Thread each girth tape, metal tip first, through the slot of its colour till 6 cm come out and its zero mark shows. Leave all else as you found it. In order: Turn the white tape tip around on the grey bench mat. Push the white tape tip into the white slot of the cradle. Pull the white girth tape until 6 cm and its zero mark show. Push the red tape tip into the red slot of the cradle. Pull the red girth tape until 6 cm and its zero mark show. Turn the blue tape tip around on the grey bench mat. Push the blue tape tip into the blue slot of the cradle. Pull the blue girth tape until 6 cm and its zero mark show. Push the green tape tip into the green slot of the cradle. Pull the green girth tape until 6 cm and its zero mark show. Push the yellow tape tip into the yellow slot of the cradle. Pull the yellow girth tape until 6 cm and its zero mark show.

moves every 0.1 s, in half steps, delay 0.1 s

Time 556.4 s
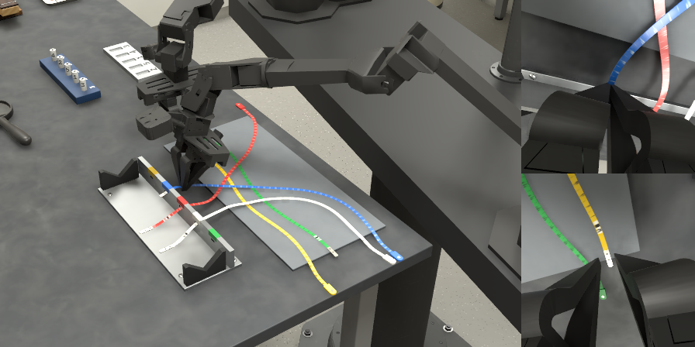C536 R464710565500600500416499446016 L466713520476595483559500419000

L474478487
L482478498502500504524
L488478503
hold
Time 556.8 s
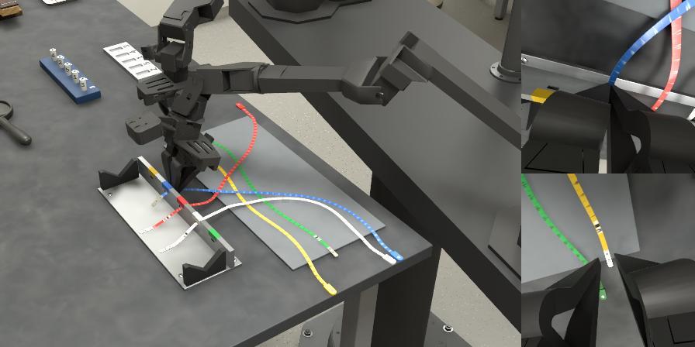C536 R464710565500600500416499446016 L464713519476596483559500419000

hold
hold
hold
hold
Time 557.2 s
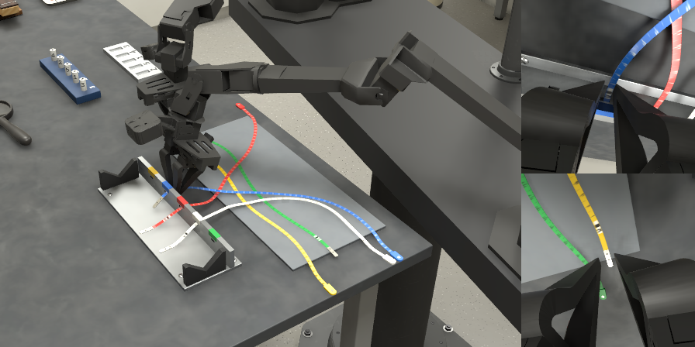C536 R464710565500600500416499446016 L464713519476596483559500419024

hold
hold
hold
hold
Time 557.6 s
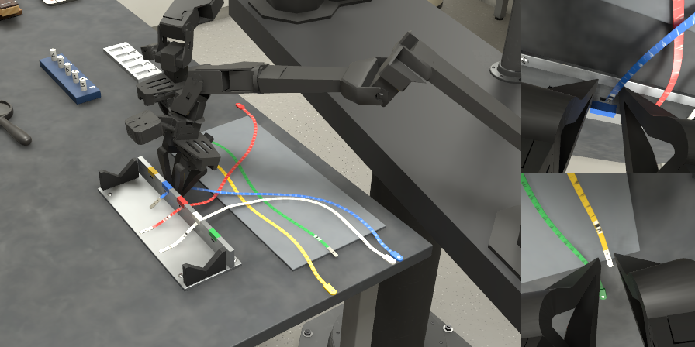C536 R464710565500600500416499446016 L464713519476596483559500419024

hold
hold
L496468504503508508500
L503458508503518510500
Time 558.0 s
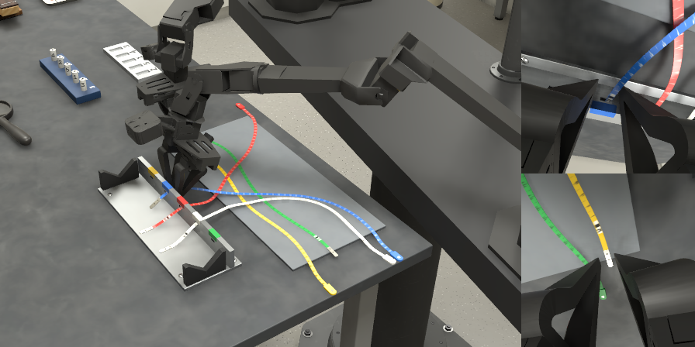C536 R464710565500600500416499446016 L464713519476596483559500419024

L513450511503530510500
L520440514503538512500
L522444516503538512500
L520448516503532512476
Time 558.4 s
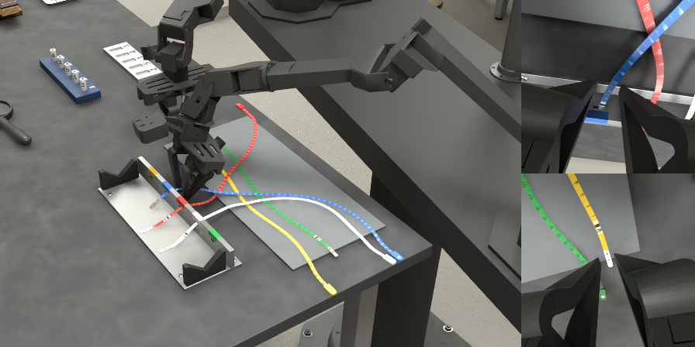C536 R464710565500600500416499446016 L468713519473595487543500410024

L512452515503520510500
hold
hold
L489456511505496508500
